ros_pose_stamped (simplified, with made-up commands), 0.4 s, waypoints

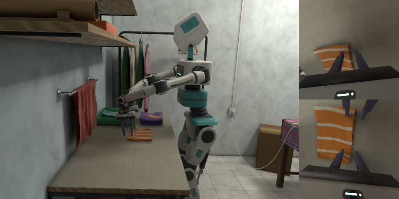R 510 10 762, -9 16 -98, 97 -19 -12, 44. L 538 153 762, -13 -5 -99, 97 -20 -12, 44. Base. Camera 592 1750 1349, -12 -97 -20, -99 12 3
right_pose: {position: {x: 0.5103, y: 0.0101, z: 0.7621}, orientation: {x: -0.772, y: -0.629, z: -0.016, w: 0.091}}
right_gripper: {position: 0.0437}
left_pose: {position: {x: 0.5385, y: 0.1531, z: 0.7617}, orientation: {x: -0.770, y: -0.634, z: 0.066, w: 0.025}}
left_gripper: {position: 0.0437}
base: {forward: 0.0000, left: 0.0000, turn_left: 0.000}

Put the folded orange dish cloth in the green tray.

right_pose: {position: {x: 0.5122, y: 0.0120, z: 0.7483}, orientation: {x: -0.772, y: -0.629, z: -0.016, w: 0.092}}
right_gripper: {position: 0.0479}
left_pose: {position: {x: 0.5342, y: 0.1532, z: 0.7488}, orientation: {x: -0.768, y: -0.636, z: 0.067, w: 0.025}}
left_gripper: {position: 0.0515}
